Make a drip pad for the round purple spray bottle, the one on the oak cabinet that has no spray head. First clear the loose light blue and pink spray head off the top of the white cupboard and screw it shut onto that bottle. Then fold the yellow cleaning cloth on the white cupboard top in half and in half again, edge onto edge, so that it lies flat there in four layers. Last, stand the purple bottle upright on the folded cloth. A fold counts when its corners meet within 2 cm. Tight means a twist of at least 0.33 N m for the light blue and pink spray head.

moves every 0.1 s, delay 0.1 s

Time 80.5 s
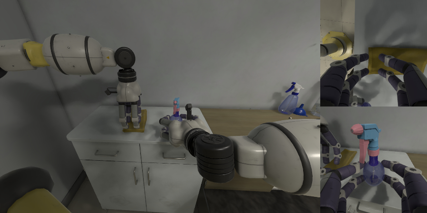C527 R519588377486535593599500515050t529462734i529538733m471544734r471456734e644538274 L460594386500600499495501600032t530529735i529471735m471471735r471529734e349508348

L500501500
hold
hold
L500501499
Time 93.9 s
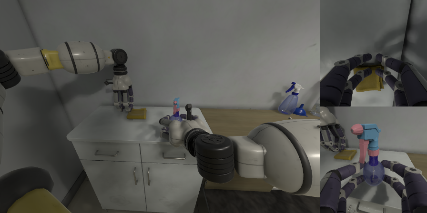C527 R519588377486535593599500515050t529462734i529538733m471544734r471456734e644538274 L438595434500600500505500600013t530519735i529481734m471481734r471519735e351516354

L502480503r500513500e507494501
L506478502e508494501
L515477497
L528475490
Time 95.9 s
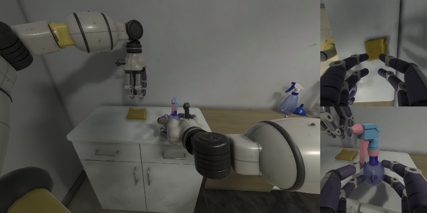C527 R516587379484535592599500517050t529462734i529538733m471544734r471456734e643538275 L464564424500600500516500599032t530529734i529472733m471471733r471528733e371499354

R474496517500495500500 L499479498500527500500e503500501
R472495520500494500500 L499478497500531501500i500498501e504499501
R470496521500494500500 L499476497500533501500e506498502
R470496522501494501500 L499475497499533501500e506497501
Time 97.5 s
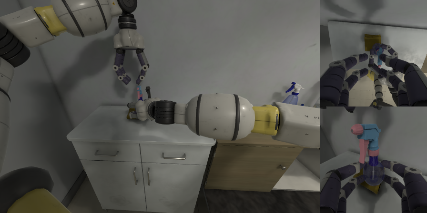C527 R466586420456536583588500547050t529462734i529538733m471544734r471456734e607541294 L460540415500600499600500501038t530532734i529468735m471468734r471531734e370497352

R486502515501497500500e484500504
R490501510
R496501506500499501500
hold
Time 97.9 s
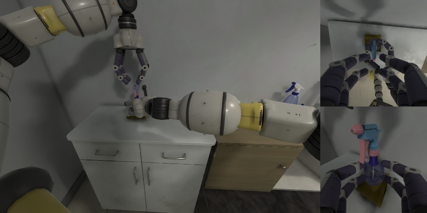C527 R460586426453535581587500550050t529462734i529538733m471544734r471456734e599541296 L460539415500600499600500502038t530532734i529468735m471468734r471531734e370496352

hold
hold
L501507502i500501500
L501515502t500497499i500505499m500504499r500495499
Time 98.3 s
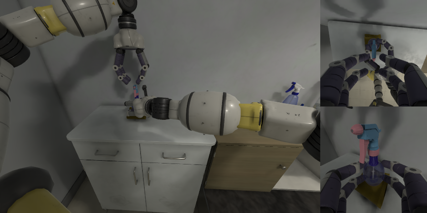C527 R460586426453535581586500550050t529462734i529538733m471544734r471456734e599541296 L460540415500600499600500502038t530532734i529468735m471468734r471531734e370496352

L501521502501500500500t500498500i500502500m500502500r500498500
R499500500 L501523502t500496499i500506498m500505499r500494498
L501521501t500501500i500499500m500499500r500501500
R500500500 L500517501t500501501m500499501r500502501
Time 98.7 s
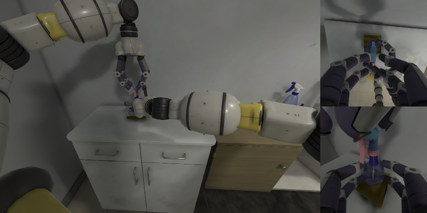C527 R460586426453535581586500550050t529462734i529538733m471544734r471456734e599541296 L461549416499600500600501502030t530528734i529473734m471472734r471527733e368499353

L499509500t500501501
hold
hold
hold
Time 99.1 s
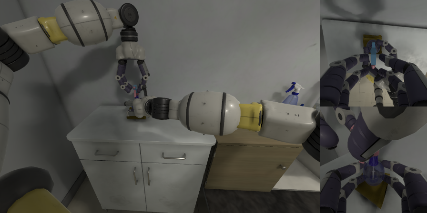C527 R460586426453535581586500550050t529462734i529538733m471544734r471456734e599541296 L461552416500600500600500502033t530530735i529471734m471470735r471530735e367500353

Lt500495500i500504501m500505500r500495500
hold
Lt500495500i500505500m500505500r500494500
Lt500495500i500506500m500505500r500495500
Lt500495500i500506500m500505500r500495500
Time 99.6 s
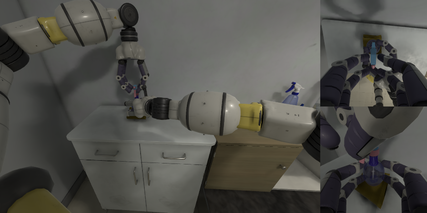C527 R460586426453535581586500550050t529462734i529538733m471544734r471456734e599541296 L461552416500600500600500502025t530525735i529474735m471475735r471525735e367500353

Lt500495500i500506500m500505500r500494500
Lt500495500i500506500m500505500r500494500
Lt500499500i500501500m500505500r500494500
Li500500499m500506500r500494500
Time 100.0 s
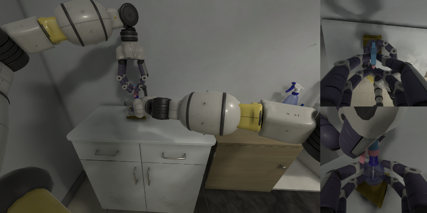C527 R460586426453535581586500550050t529462734i529538733m471544734r471456734e599541296 L461552416500600500600500502014t530519735i529480736m471481735r471518735e367500353

Lm500506500r500494500
Lm500506500r500494500
Lt500499499i500502499m500502499r500499499
Lt500495498i500508497m500505497r500494497
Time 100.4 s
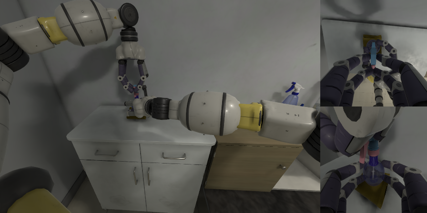C527 R460586426453535581586500550050t529462734i529538733m471544734r471456734e599541296 L461552416500600500600500502015t530519735i529479735m471487735r471511735e367500353

Lt500491496i500514495m500511494r500489494
Lt500488495i500518493m500515493r500485493
Lt500489496
hold
R500500500
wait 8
Rt500505499i500492498m500491498r500509498
Rt500501500i500499500m500499500r500501500
Rt500498500i500502500m500502500r500498500
Rt500496500i500504500m500504500r500496500
Rt500487500i500512500m500510500r500490500
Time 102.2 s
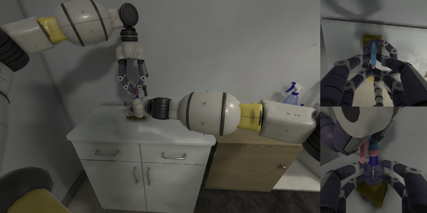C527 R460586426453535581586500550055t530460734i529540734m471547734r471453734e599541296 L461552416500600500600500502011t530518734i529481734m471489733r471510733e367500353

Rt500475500i500524500m500521500r500479500
Rt500481500i500519500m500515500r500485500
Rt500492500i500510500m500505500r500494500
hold
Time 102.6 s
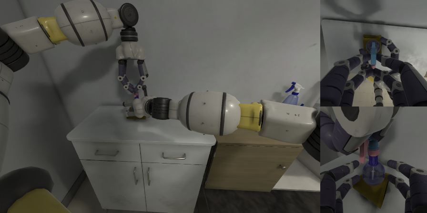C527 R460586426453535581586500550099t530437734i529562734m471564734r471436734e599541296 L461552416500600500600500502011t530518734i529481734m471489733r471510733e367500353

Rr500502500
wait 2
R503498495
R506495489
R511492482 L501500500
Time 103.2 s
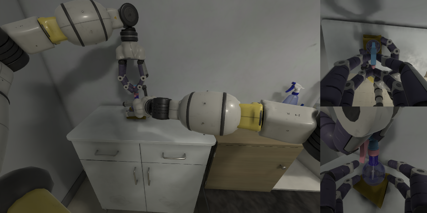C527 R461586425453535581586500550098t530438734i529562734m471562734r471438734e600541296 L461552416500600500600500502011t530518734i529481734m471489733r471510733e367500353

R514490478 Le500503503
R517489474
R520488473e527487488
R524486473e530485485
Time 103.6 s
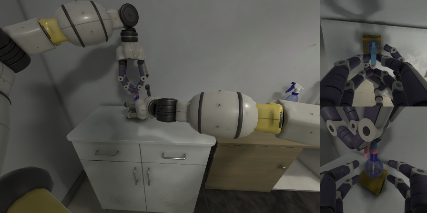C527 R467582416453535581587500550098t530438734i529562734m471562734r471438734e610539293 L461553416500600500600500502011t530518734i529481734m471489733r471510733e367502354

R529484473e533483482
R534485476e535481479
R539484478e537481476
R540484481e537482474
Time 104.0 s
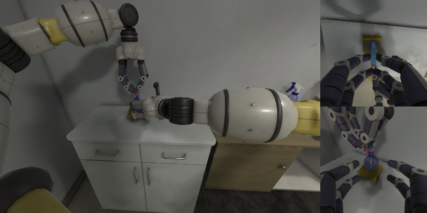C527 R479576404453534581587500550098t530438734i529562734m471562734r471438734e624534285 L461552416500600500600500502011t530518734i529481734m471489733r471510733e367502354

R539486482e535482473
R535487484
R529489486
R521492490
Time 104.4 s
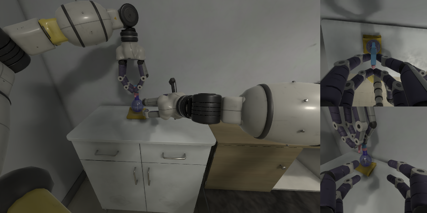C527 R495569396453534581586500550098t530438734i529562734m471562734r471438734e639528274 L461552416500600500600500502011t530518734i529481734m471489733r471510733e366502354

R514495494
R508497498
hold
hold
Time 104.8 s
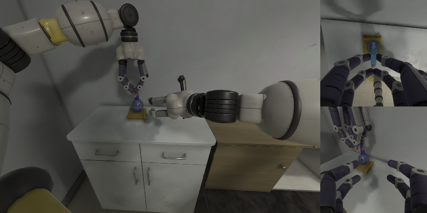C527 R502566393452535581586500551098t530438734i529562734m471562734r471438734e645526269 L461552416500600500600500502011t530518734i529481734m471489733r471510733e367502354

hold
hold
L500500499
L499502498
L499504496
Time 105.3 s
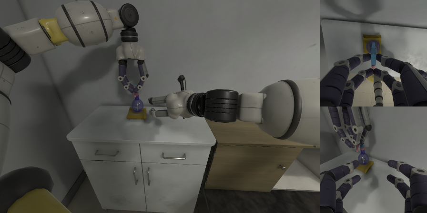C527 R502567393453535581586500550098t530438734i529562734m471562734r471438734e645526269 L461552416500600500600500502011t530518734i529481734m471489733r471510733e367502354

L499504497
L500503499
L500503500
L500504500
